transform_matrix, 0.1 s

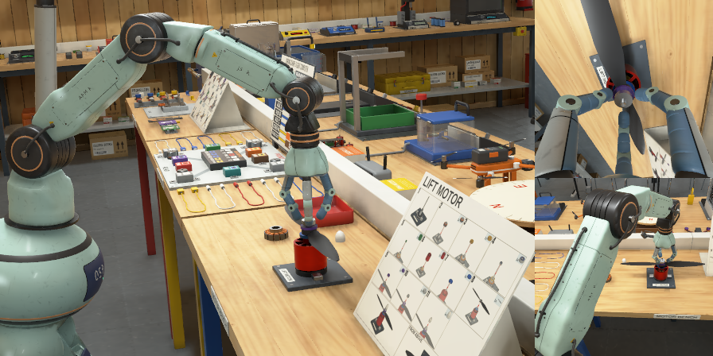R 576 -146 136, 0 0 -100, 87 -50 0, 37, tips 0 -27 147, 23 14 147, -23 13 147. Base. Camera 602 -1868 662, -6 97 -25, 100 5 -6
matrix: 0.496 0.868 -0.003 0.576 0.868 -0.496 0.001 -0.146 0.000 -0.003 -1.000 0.136; gripper: 0.037; thumb: 0.000 -0.027 0.147; index: 0.023 0.014 0.147; middle: -0.023 0.013 0.147
base: 0.000 0.000 0.000

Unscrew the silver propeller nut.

matrix: 0.496 0.869 -0.001 0.576 0.869 -0.496 0.000 -0.146 0.000 -0.001 -1.000 0.131; gripper: 0.038; thumb: 0.000 -0.028 0.147; middle: -0.023 0.014 0.147
